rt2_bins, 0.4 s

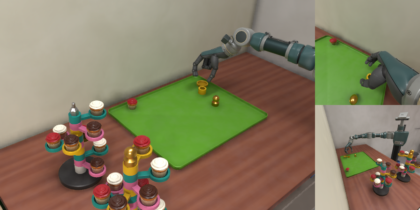R 628 -582 101, 18 36 -92, 89 -45 0, 51, tips 15 13 124, 24 80 125, 6 80 125, -10 40 65, -21 39 59. Base. Camera 487 658 778, 21 -80 -56, -96 -28 4

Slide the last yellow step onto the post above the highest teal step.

0 128 128 128 128 128 128 118 128 128 128 128 128 128 128 128 128 128 128 128 128 128 128 97 73 143
